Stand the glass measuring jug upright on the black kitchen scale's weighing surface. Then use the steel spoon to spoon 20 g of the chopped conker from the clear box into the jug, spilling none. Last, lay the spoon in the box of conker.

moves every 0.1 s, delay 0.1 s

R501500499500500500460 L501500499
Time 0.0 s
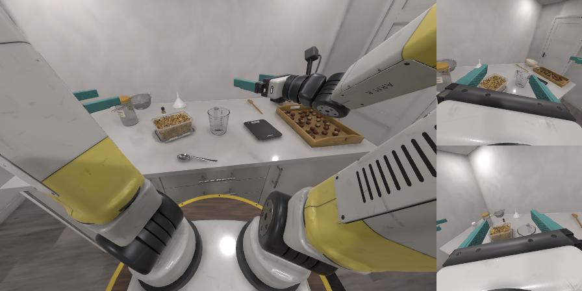C539 R526535387441507581581502559110e546487258 L408544371547509588588503452110e441485286

R499501500499500499460
R498504502499500498460
R495508507497499496500
R491514512494499494460
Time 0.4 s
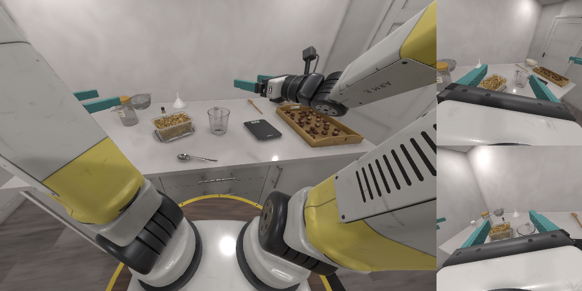C539 R525536388441510580581501559091e546487258 L408544371547509588588503452110e441485286

R487519517492499491470
R485524521490499488500
R483528523488498487500
R482529524488498486500
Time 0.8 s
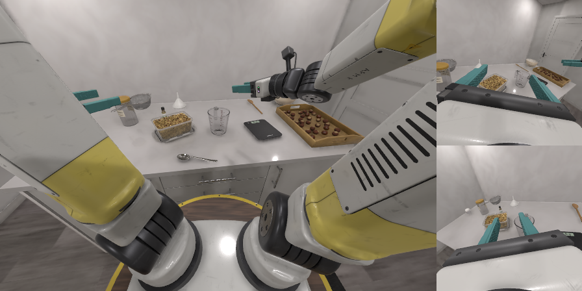C539 R519546397443529577579497561051e548485265 L408544371547509588588503452110e441485286

R482529524488499486500
R483528524488499486500
R484526523488498486500
R485524521489498488500
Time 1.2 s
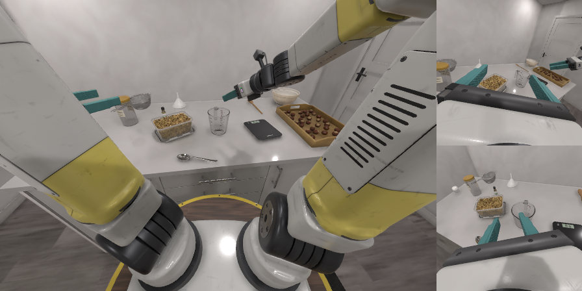C539 R511558408449554567577492564051e551484280 L408544371547509588588503453110e441485286

R487522519490499489500
R487522519491499489500
R487522519491499489500
R487524520490499488500
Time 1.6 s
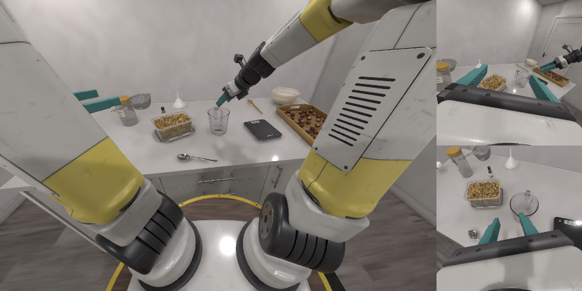C539 R504568417458572556573490567051e554486298 L408544371547509588588503453110e441485286

R486526522489499486500
R486527523488499485500e476515552
R486526523488499486500
R487522520490499488500
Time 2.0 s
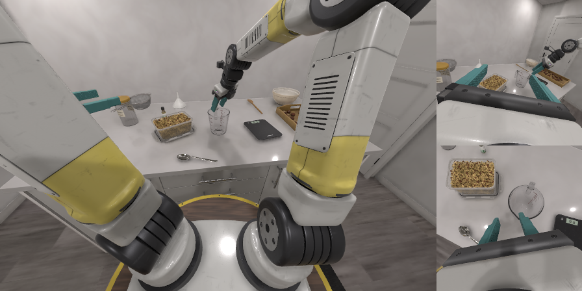C539 R497580427474587541569487571051e549491319 L408544371547509588588503453110e441485285

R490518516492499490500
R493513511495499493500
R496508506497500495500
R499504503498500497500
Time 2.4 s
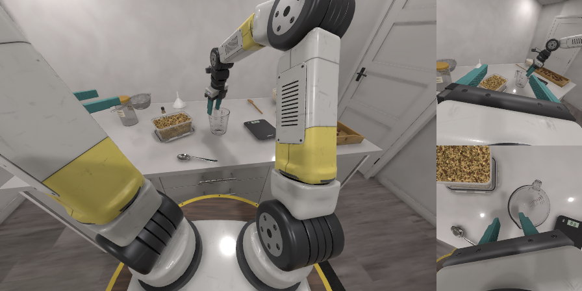C539 R493587434486594531566486574051e539498335 L408544371547509588588503453110e442485285

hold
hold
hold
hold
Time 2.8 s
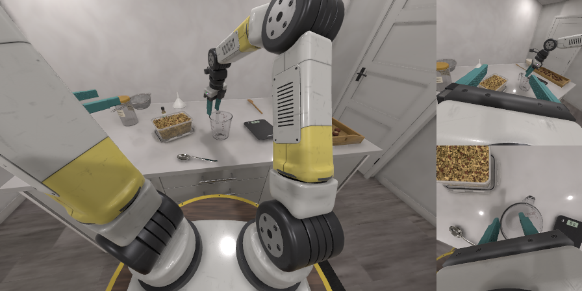C539 R492588435487595529566486574051e537500338 L408544371547509588588503452110e441485285

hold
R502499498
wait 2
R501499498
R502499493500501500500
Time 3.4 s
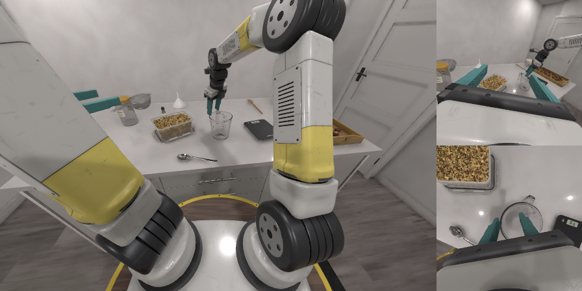C539 R493588434487595529566486574051e537499337 L408544371547509588588503452110e441485285

R503500486500502500500
R504501478500504500500
R505505473500505500500
R503513480500505500500
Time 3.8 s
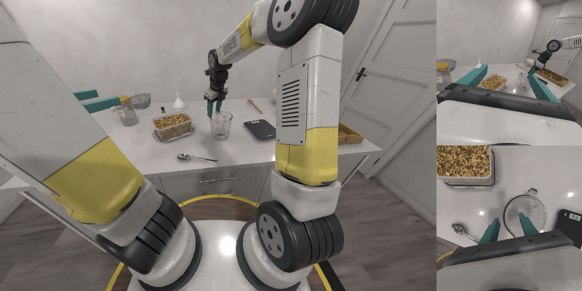C539 R494588428489595530569486571051e538497333 L408544371547509588588503452110e441485285

R501522492500503500500
R499530502e488506511
R498532507e482509514
R497528508e482509514
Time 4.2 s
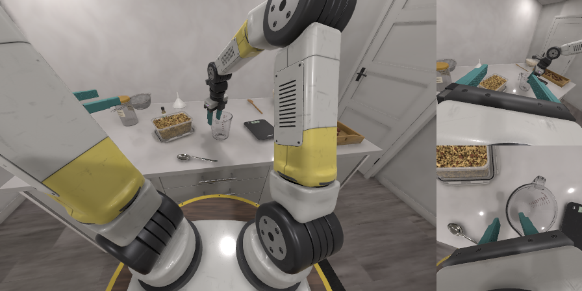C539 R494599425490595530572486568051e536496332 L408544371547509588588503452110e441485285

R498523506e485508511
R500515504e489506507
R500508502e493504504
Re496502502
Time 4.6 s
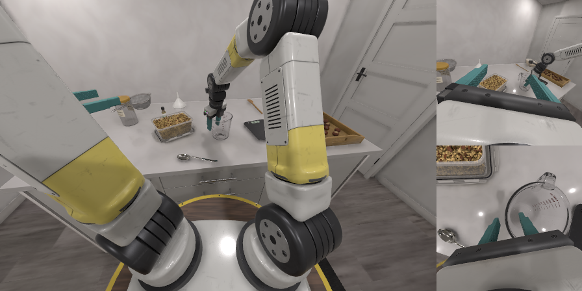C539 R493608428490595530572486568051e529499336 L408544371547509588588503452110e442485285

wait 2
R502500499500500500460
R501500499500500500460
R501500499500500500460
hold
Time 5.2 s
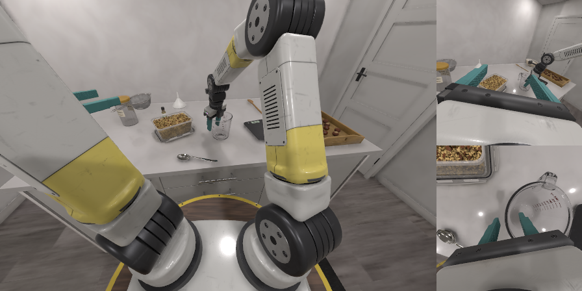C539 R493608428490595530572486568051e528500337 L408544371547509588588503452110e441485285

R501499499500500500464
hold
hold
R501500499
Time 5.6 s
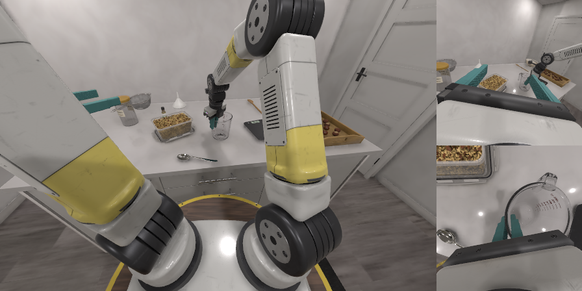C539 R493608428490595530572486568011e528500337 L408544371547509588588503452110e441485285

hold
hold
R501499499
R501497499
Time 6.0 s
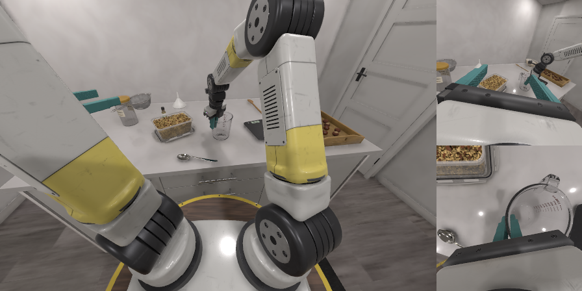C539 R493608428490595529572487568009e528500337 L408544371547509588588503452110e442485285

R501493499
R501486500
R501480500502500500500
R501478499
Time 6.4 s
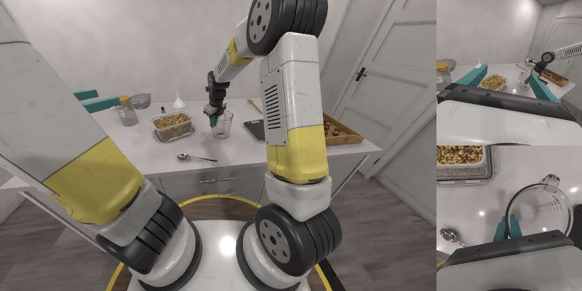C539 R493605428489595529572487568009e529499336 L408544371547509588588503452110e441485285

R501477499
R501482499
R501488499
hold
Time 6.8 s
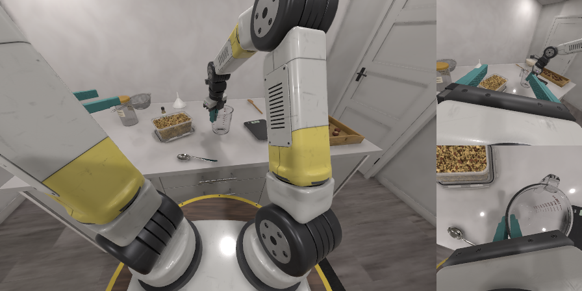C539 R493598428489595529572487568009e530497333 L408544371547509588588503452110e442485285

hold
R501498499502500499500
hold
hold
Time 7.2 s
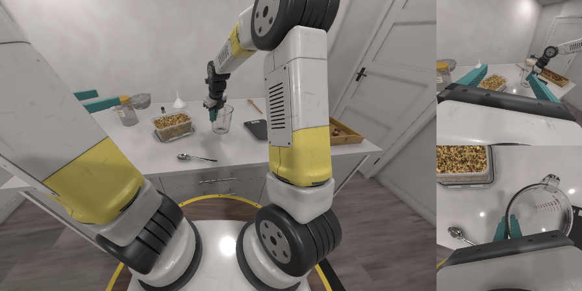C539 R492597428489595530572487568009e530497332 L408544371547509588588503452110e442485285

R505498501501501499500
R509498502501503499500
R516498504501505499500
R523497506501506499500
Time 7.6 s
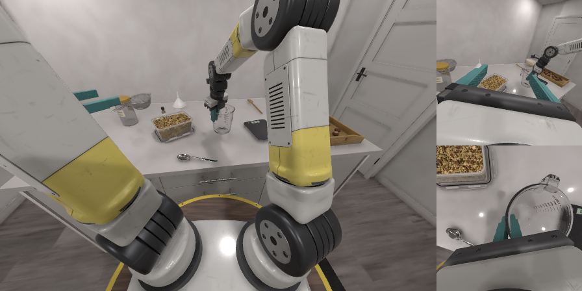C539 R495597429490595530574487566009e530497332 L408544371547509588588503452110e442485285

R531497509501508499500
R538498511502510499500
R542498513502511499500
R543497513501512499500
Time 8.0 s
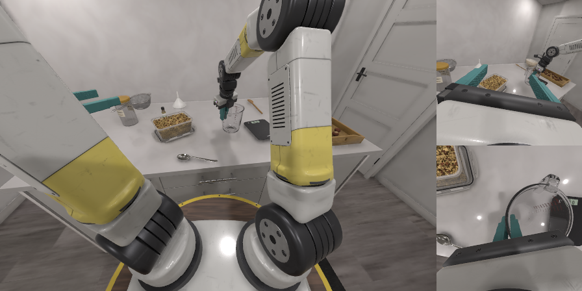C539 R509597434494595532582486556009e533497333 L408544371547509588588503452110e441485285

R544497513501513499500
R544498513501512499500
R545498514501512499500
R545497514501512499500
